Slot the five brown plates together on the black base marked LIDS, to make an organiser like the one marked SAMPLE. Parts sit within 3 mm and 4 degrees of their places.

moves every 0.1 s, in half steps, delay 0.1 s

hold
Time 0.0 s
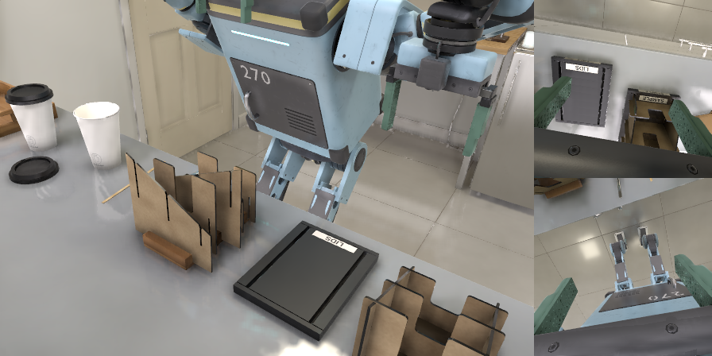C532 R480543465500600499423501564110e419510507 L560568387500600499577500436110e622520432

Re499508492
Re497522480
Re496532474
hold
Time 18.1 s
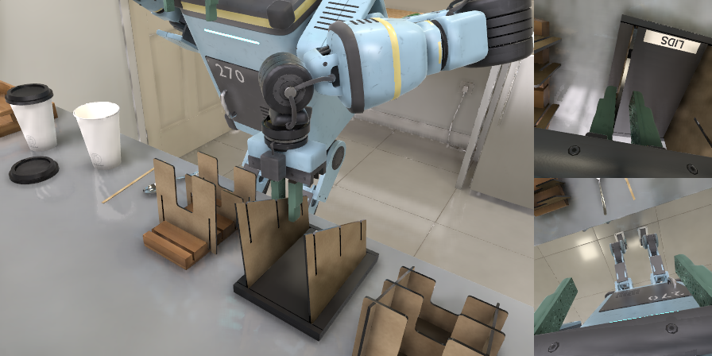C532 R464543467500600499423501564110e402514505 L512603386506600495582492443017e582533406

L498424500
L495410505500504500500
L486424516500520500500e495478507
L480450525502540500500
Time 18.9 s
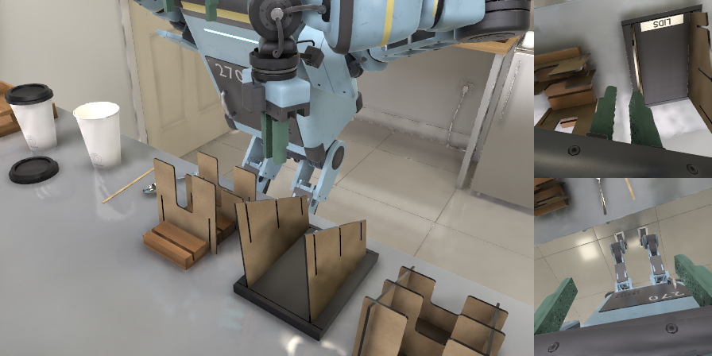C532 R464543467500600499423501564110e402514505 L505581394503600495546494411017e580525409

L471504533504572501500
L473506533504572499500
L473508535504574499500e478504489
L473508535506572501500
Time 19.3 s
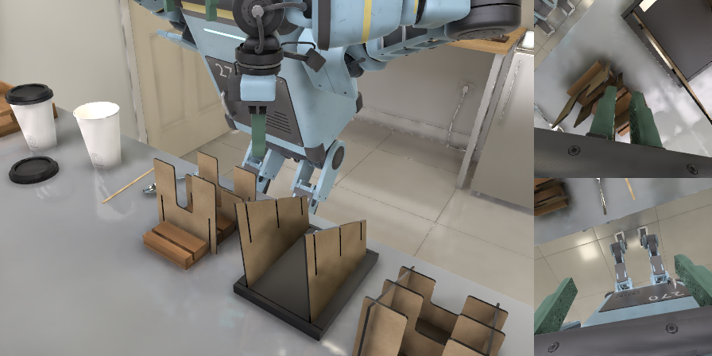C532 R464543467500600499423500564110e402514505 L499582401501600497492497400017e576524408

L473510533506566501500
L474510530502558502500
L478510528502540500500
L483508521502520500500
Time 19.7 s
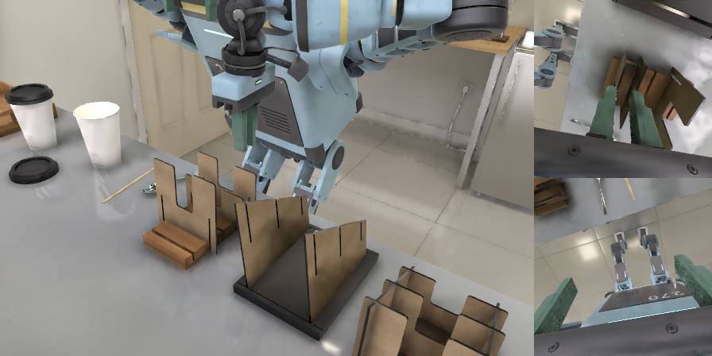C532 R464543467500600499423501564110e402514505 L493584408499600499447499415017e571524406

L490506512
L497502505500502500500
hold
hold
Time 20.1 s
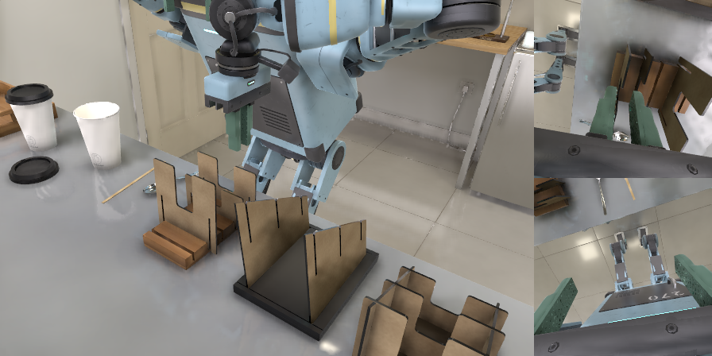C532 R464543467500600499423501564110e402514505 L491585411500600500442500418017e568523405

L500516498
L500534498
L502552498500498502500
L500562498
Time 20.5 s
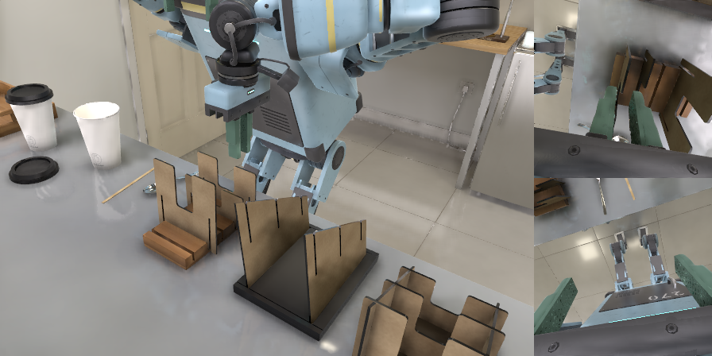C532 R464543467500600499423501564110e402514505 L491590410500600500442500418017e567524404

L500560498e494526487
L500548500
L500532500
L500518500
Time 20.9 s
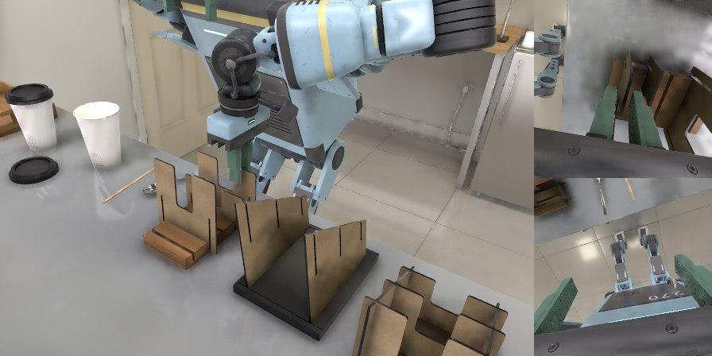C532 R464543467500600499423501564110e402514505 L491602410499600500443499418017e566529402

hold
L500502500
L500500500500500500484
hold
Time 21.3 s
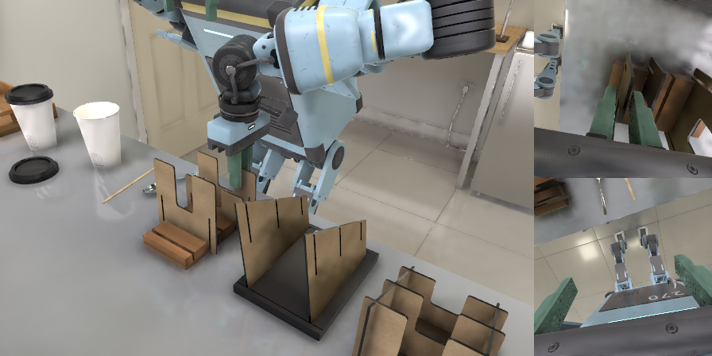C532 R464543467500600499423501564110e402514505 L491603410499600500443499418017e566530402

hold
hold
hold
hold
L500482500
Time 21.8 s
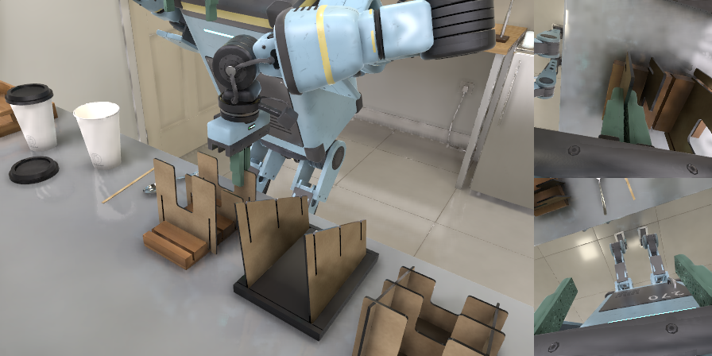C532 R464543467500600499423501564110e402514505 L491604410499600500443499418002e566530402

L502458498
L507430495
L515410490
L531408479e539490518
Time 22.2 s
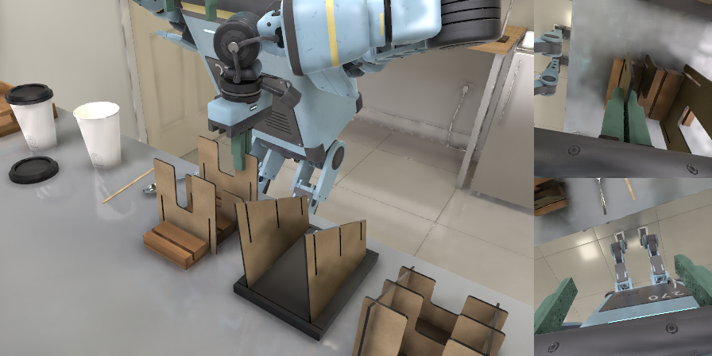C532 R464543467500600499423501564110e402514505 L492592409499600500443499418002e568527403

L547418466
L559432452
L566446443
L566462433
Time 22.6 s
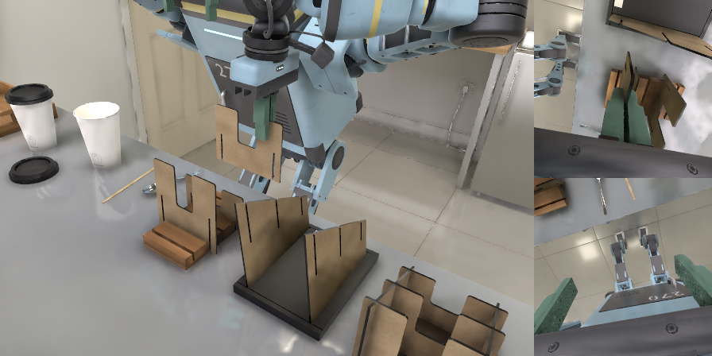C532 R464543467500600499423501564110e402514505 L503575401499600500443499418002e579527408

L563472423
L562482415498502498500
L557490412e516526499
L550500417
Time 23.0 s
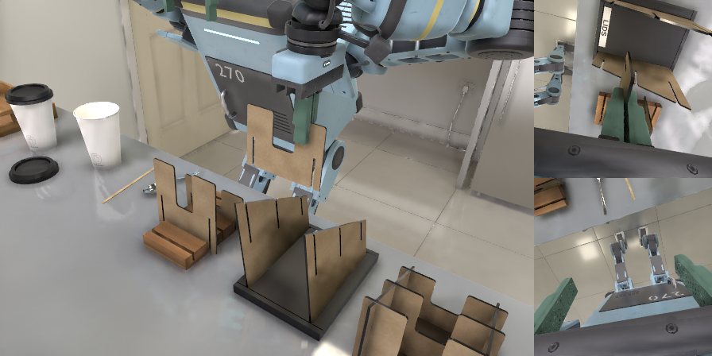C532 R464543467500600499423501564110e402514505 L518569384499600500442500418002e588532410

L543506424
L528512447
L515514469
L506508487
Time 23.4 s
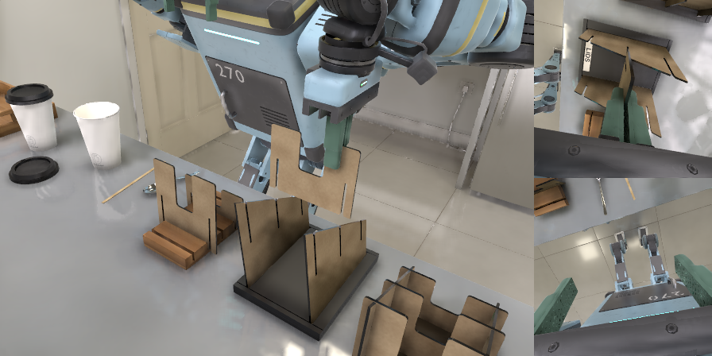C532 R464543467500600499423501564110e402514505 L526571371500600500442500418002e589535410

hold
hold
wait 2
L500510500502500500500
L500518502502498502500
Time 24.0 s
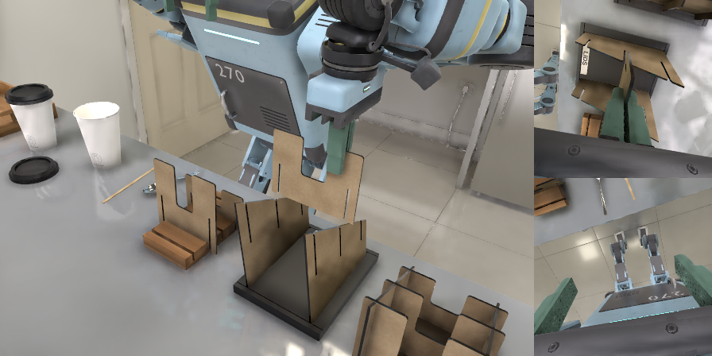C532 R464543467500600499423501564110e402514505 L526572370500600500442500418002e590536410

L500524502
L500526500500500500500
L500532500
L500542500
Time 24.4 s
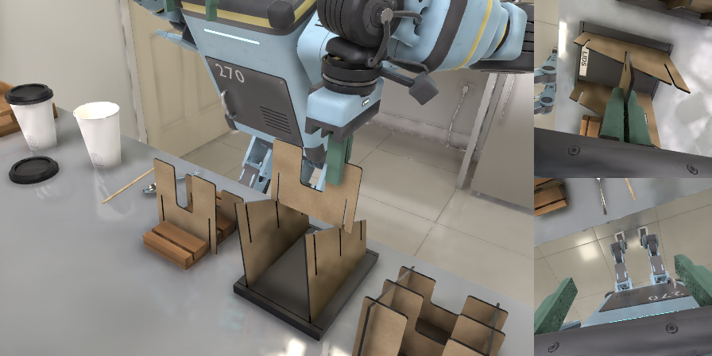C532 R464543467500600499423501564110e402514505 L527577370499600501443500418002e590538410

L500546500
L500544500
L500534500
L502526500
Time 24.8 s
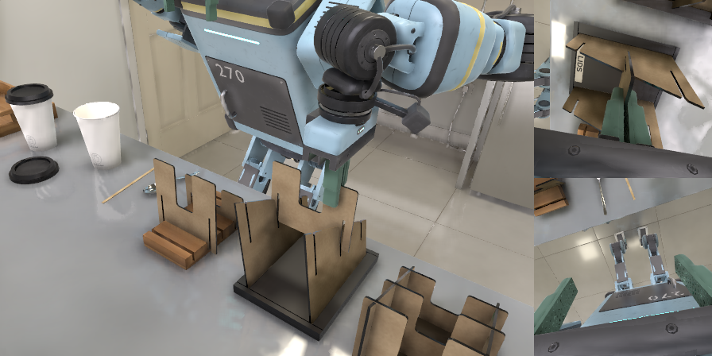C532 R464543467500600499423501564110e402514505 L527586370499600500443500418002e592541410

L504518497
L507514495
L509514493
L507518495
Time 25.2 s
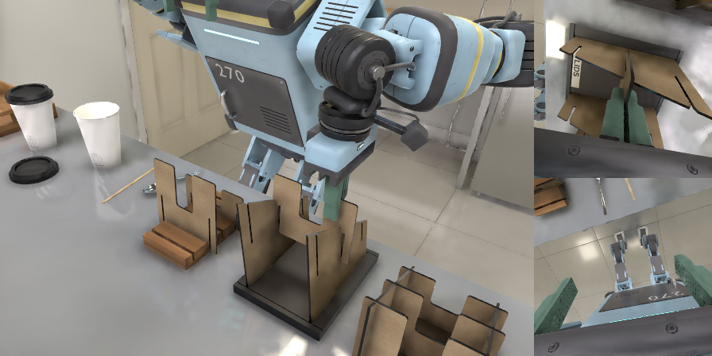C532 R464543467500600499423501564110e402514505 L527591369499600500443500418002e593543410

L504524497
L500530500
L500532500
L500532500
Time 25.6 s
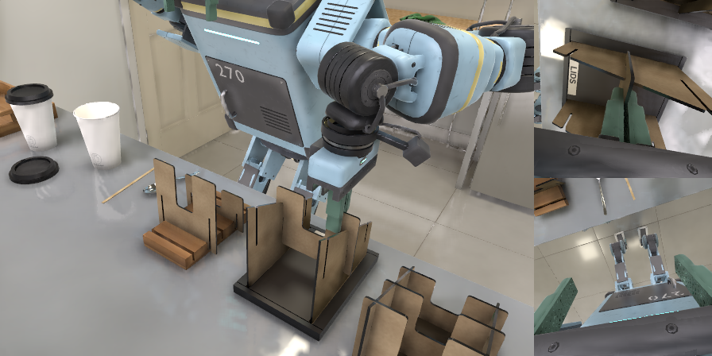C532 R464543467500600499423501564110e402514505 L528596369500600500443500418002e593544410

L500524500
L500516500
hold
hold
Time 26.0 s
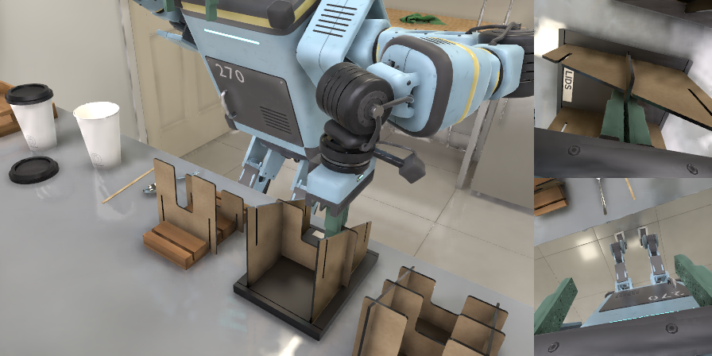C532 R464543467500600499423501564110e402514505 L528601369500600500443500418002e594546410

hold
L500502500500500500514
hold
hold
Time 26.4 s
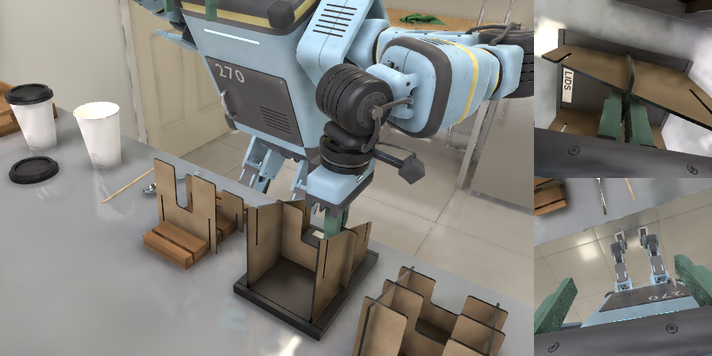C532 R464543467500600499423501564110e402514505 L528601369500600500443500418014e594546410

hold
L500490498
L500474498
L494452501
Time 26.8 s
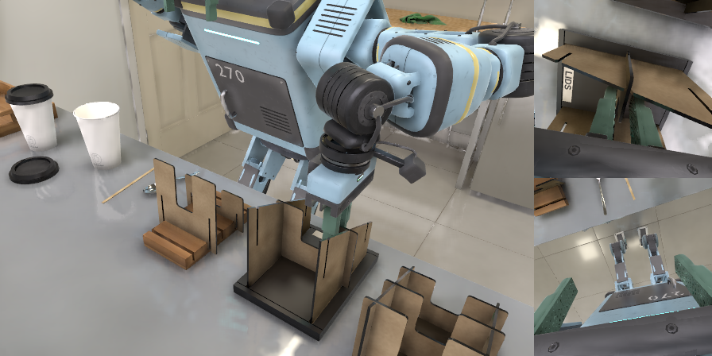C532 R464543467500600499423501564110e402514505 L529601368500600500443500418016e594546410

L485428506e487480496
L466424515498500500500
L441438525
L422458531
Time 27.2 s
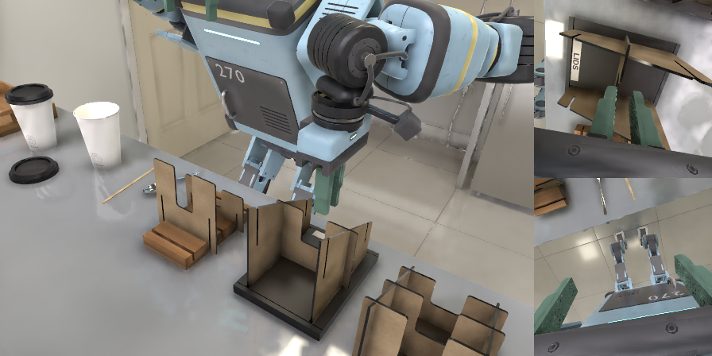C532 R464543467500600499423500564110e402514505 L523586371499600499443499418016e591541409

L412476534
L411492536498500502500
L411500538
L411506538e431474485
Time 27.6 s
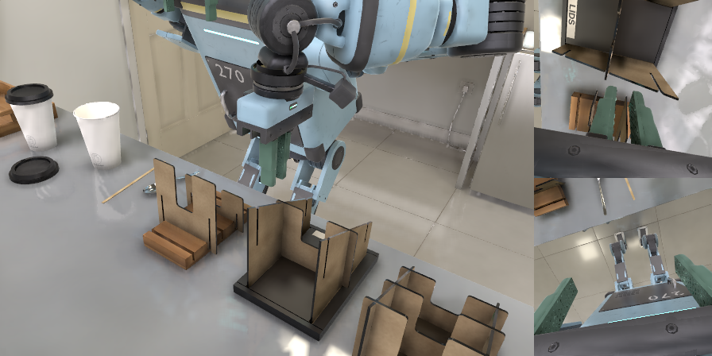C532 R464543467500600499423500564110e402514505 L503581378499600498443498418016e578531406

L409512537e427480485
L414516534498500502500e427482489
L424516530e434486492
L441512525
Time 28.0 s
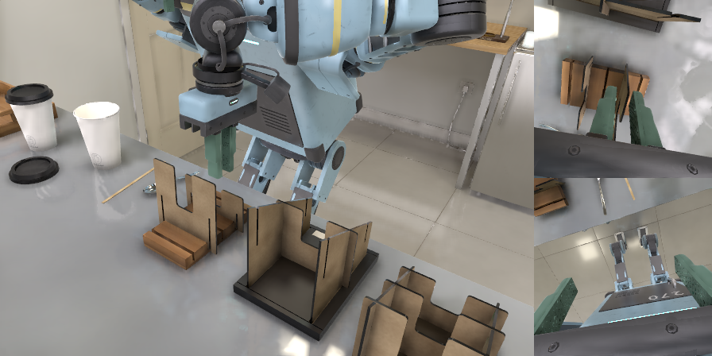C532 R464543467500600500423500564110e402515505 L484583386498600497443496418016e562525403

L462508516
L481506507
L494502503
hold
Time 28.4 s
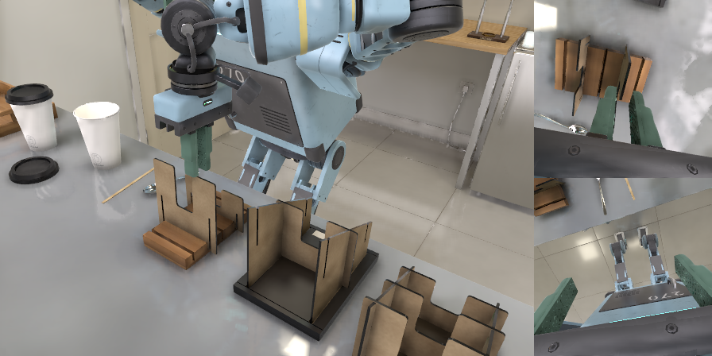C532 R464543467500600499423501564110e402514505 L476585389498600497443496418016e554524402

L500500500
hold
L500508498
L500522498
L500536500
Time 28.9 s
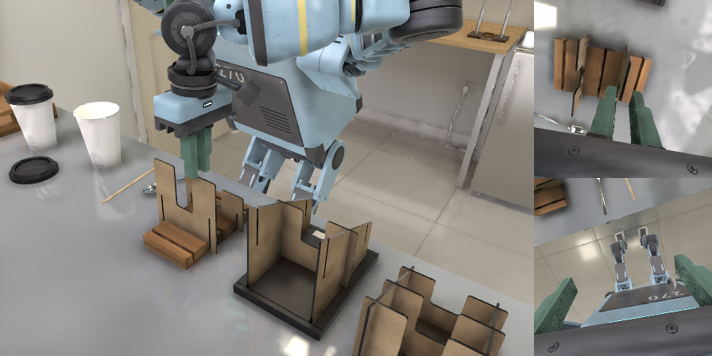C532 R464543467500600499423501564110e402514505 L476587389497600497443496418016e554524402

L500542500
L500538498
L500526498
L500514500
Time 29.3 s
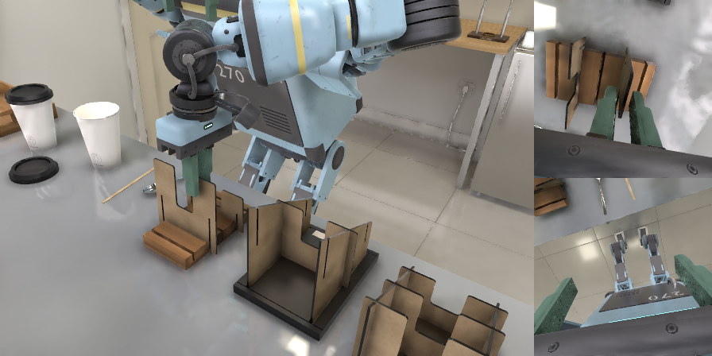C532 R464543467500600499423501564110e402514505 L476595389497600497443496418016e553527401

L500506500
hold
L500500500498500498484
hold
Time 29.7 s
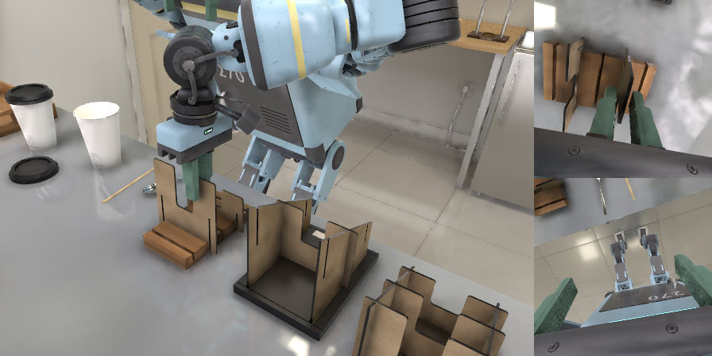C532 R464543467500600499423501564110e402514505 L476596389497600497443496418015e553527400

L500498500500500500500
hold
L500500500
hold
hold
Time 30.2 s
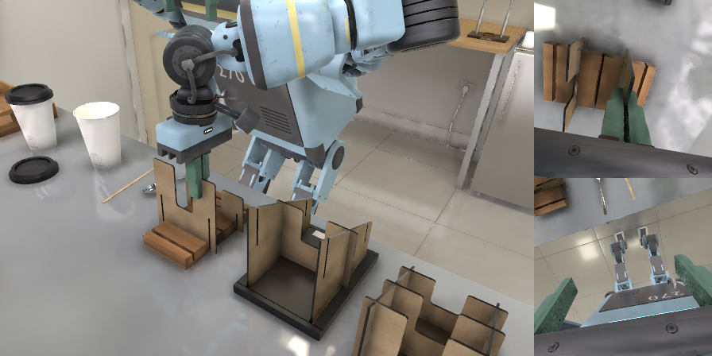C532 R464543467500600499423501564110e402514505 L476596389498600497443496418003e553527400

hold
L500482500
L500458500
L500430500
L502408498
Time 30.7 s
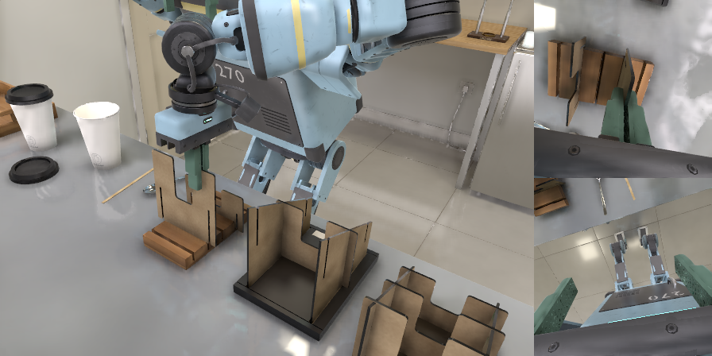C532 R464543467500600499423501564110e402514505 L476590389498600497443496418003e553526401

L511400492
L520400485e512476514
L532408473502500498500
L544418461
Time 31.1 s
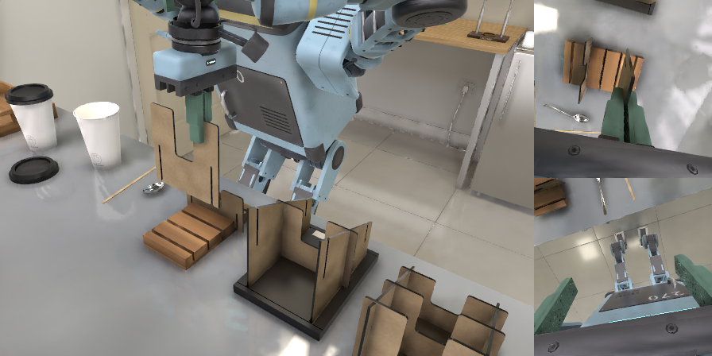C532 R464543468500600499423501564110e402514505 L479571387498600497443496418003e555519405

L557432451
L566446445502500500500
L573462438
L577474433
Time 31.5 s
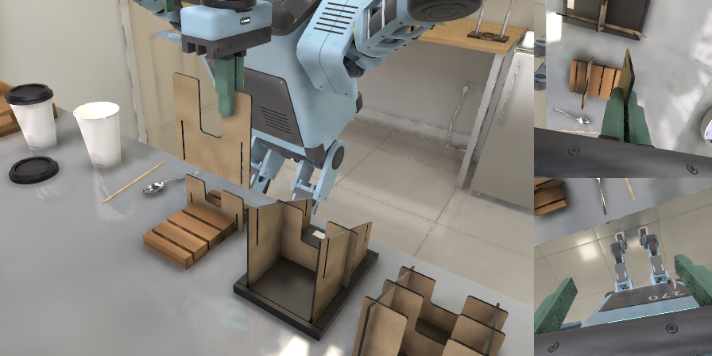C532 R464543467500600499423501564110e402514505 L493554376498600499443498418003e561517407

L579488433500500498500
L579498433502500498500
L572508440
L561516448
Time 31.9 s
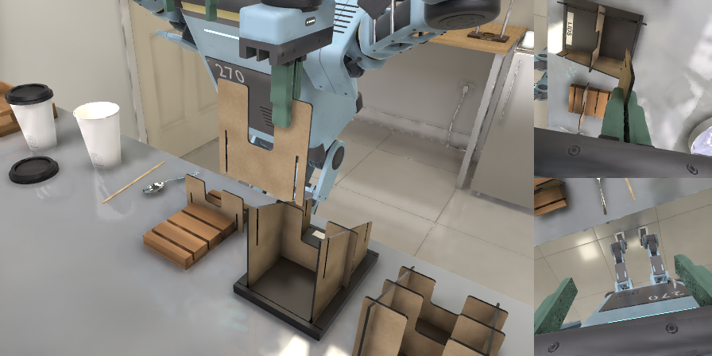C532 R464543467500600499423501564110e402514505 L510552361499600500443500418003e567520407

L541518463
L521516480
L509510493
hold
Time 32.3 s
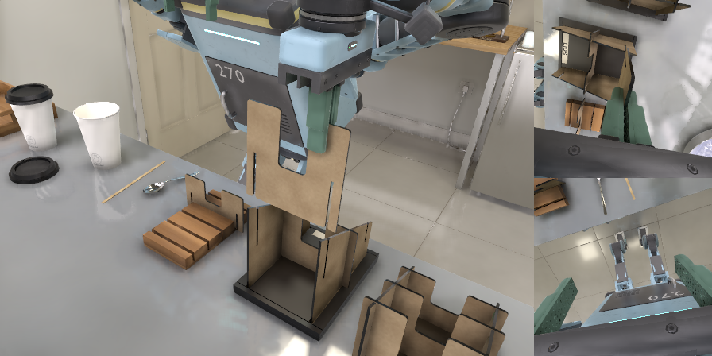C532 R464543467500600499423501564110e402514505 L518556354500600500443500418003e571523406

hold
hold
L498508500500500498500
L500516502
L500522502e509518494
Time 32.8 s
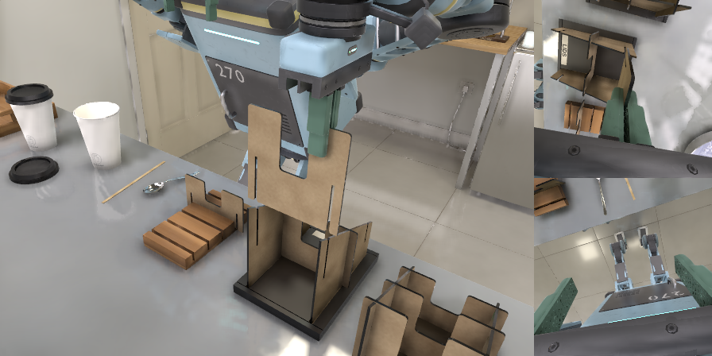C532 R464543467500600499423501564110e402514505 L518558354501600500443500418003e571523406

L500526500500498500500e509518494
L502534500
L500538500
L500542500
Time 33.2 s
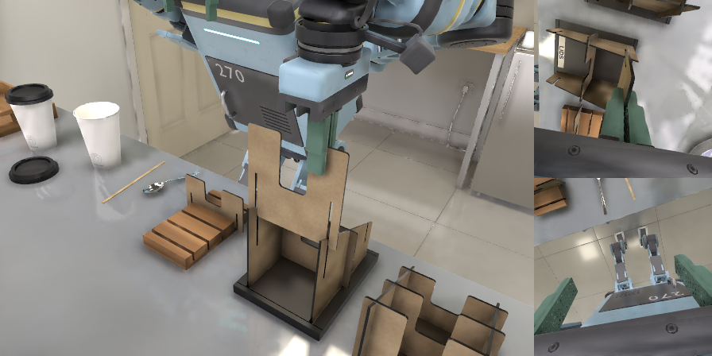C532 R464543467500600499423501564110e402514505 L518563354501600499443500418003e573527405

L500542500
L500542500
L500540500
L500534500
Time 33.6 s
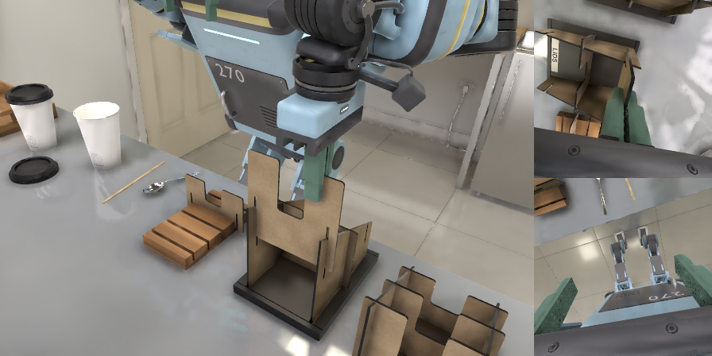C532 R464543467500600499423501564110e402514505 L518572354501600499443500418003e575530404

L500526500
L500530502
L500540500
L500544500
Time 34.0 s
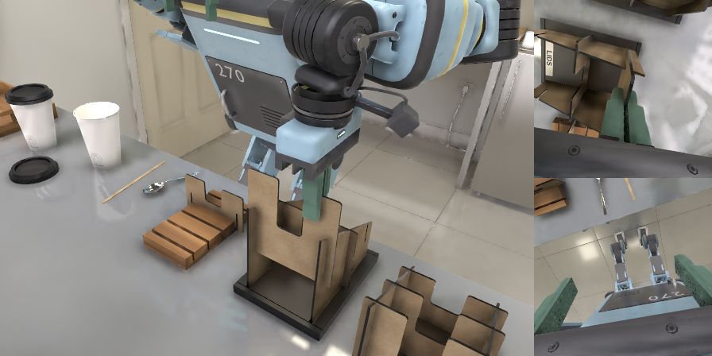C532 R464543467500600499423501564110e402514505 L518581355501600499443500418003e576533404

L500544500
L500544500
L500542500
L500530500
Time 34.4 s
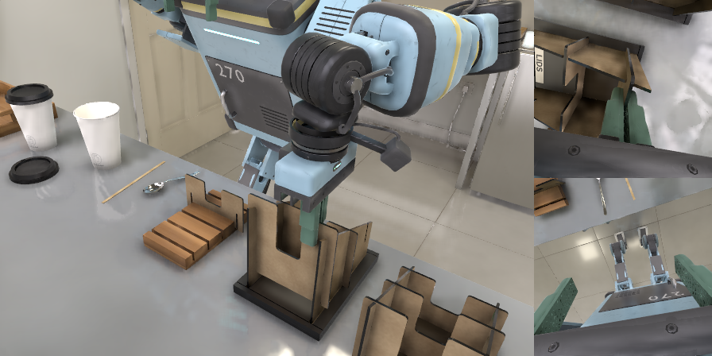C532 R464543467500600499423501564110e402514505 L518590354501600499443500418003e577536403

L500518500
L500508500
hold
hold
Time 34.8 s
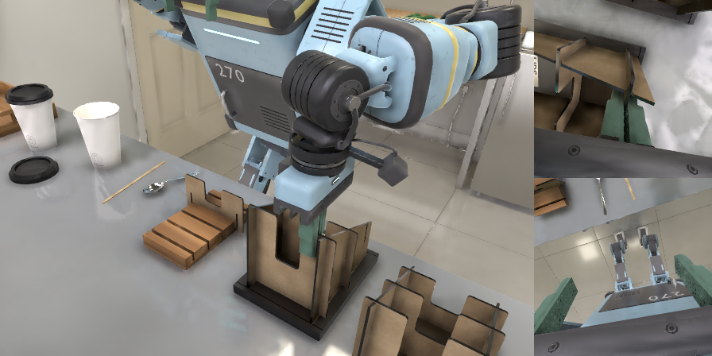C532 R464543467500600499423501564110e402514505 L518594354501600499443500418003e578537403

L500500500500500500514
hold
hold
hold
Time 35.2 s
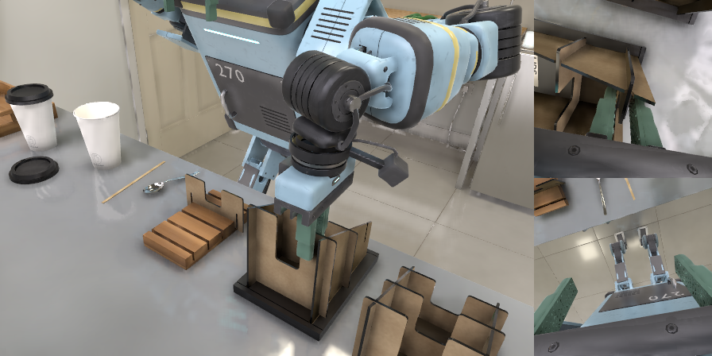C532 R464543467500600499423501564110e402514505 L518594354501600499443500418017e578537403

L500496500
L500478500
L498458500
L495442505
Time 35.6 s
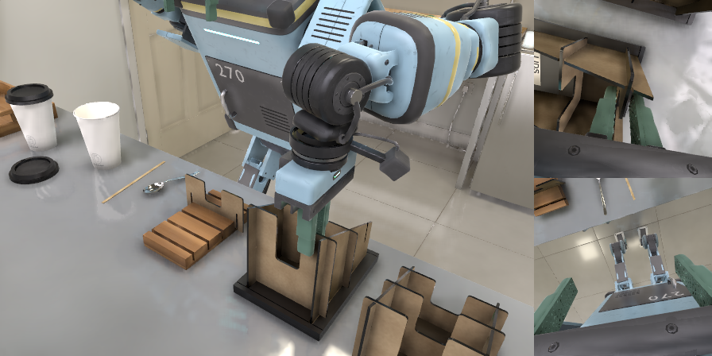C532 R464543467500600499423501564110e402514505 L518590354501600499443500418017e578537403

L490438516
L472456543e496488503
L453484572
L445512588
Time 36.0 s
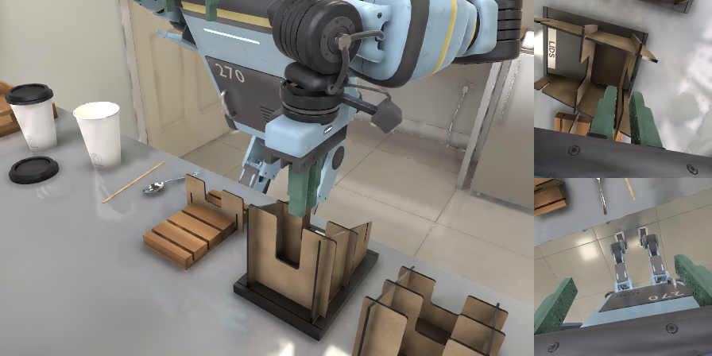C532 R464543467500600499423501564110e402514505 L514580361500600499443500418017e577533404

L443524588
L443536590
L443540588502502502500
L445544586
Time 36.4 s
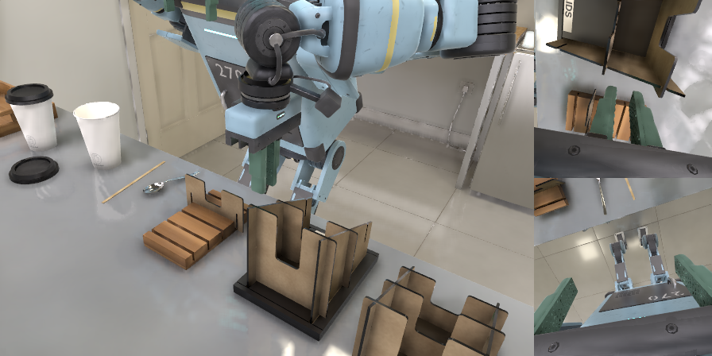C532 R464543467500600499423501564110e402514505 L502585378501600499443499418017e575531404

L446548583e462498488
L451548576
L458548567
L471538545
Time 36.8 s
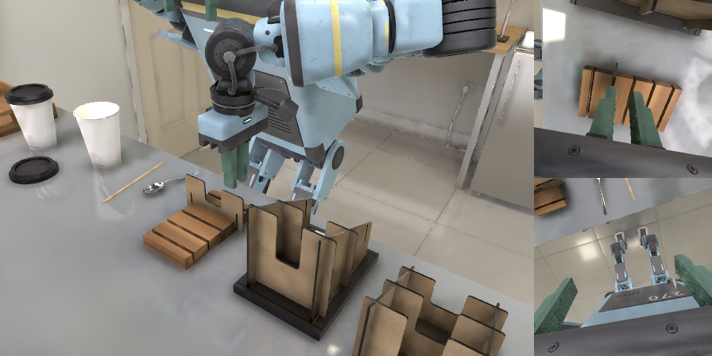C532 R464543467500600499423500564110e402514505 L490595396500600499442499418017e567529402

L484526525
L494514511
hold
hold
